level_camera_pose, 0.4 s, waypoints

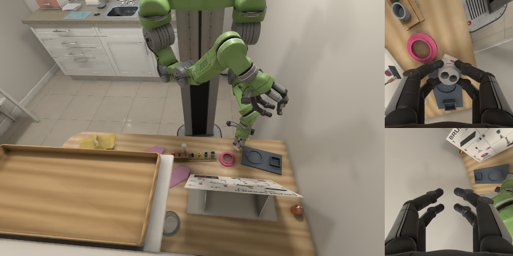R 268 439 394, 67 68 -29, -56 72 41, 20, tips 18 -18 146, 18 18 147, -18 18 146, -18 -18 146. L 234 809 491, 1 100 0, 45 -1 89, 19, tips 19 18 146, 18 -18 145, -18 -18 146, -18 18 146. Base. Camera 1706, -2 81 59, 100 3 0
R567610349567568471444572541020t500500500i500500500m500500500r500500500 L558702373501600500545499589019t500500500i500500500m500500500r500500500 B500500500

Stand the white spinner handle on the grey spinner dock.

R567610348567569471444572541020 L587698360502600500586499551004t499485494i500521491m500522491r500478491
